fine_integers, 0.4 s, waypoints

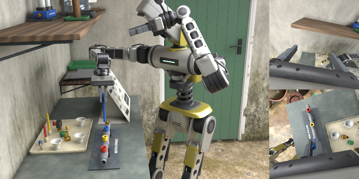R 402 -189 1021, 28 27 -92, 70 -72 0, 12. L 431 59 1381, 68 -68 -28, -71 -70 -5, 110. Base. Camera 1276 879 1529, -68 -66 -32, -69 73 -3
40166,-18939,102131,-27288,-11120,-5461,1151,43085,5924,138070,20272,-8962,15575,11000,0,0,0

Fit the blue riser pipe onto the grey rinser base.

39625,-18562,101193,-27202,-11168,-5432,0,43116,5896,138051,20278,-8961,15572,11000,8,3,2
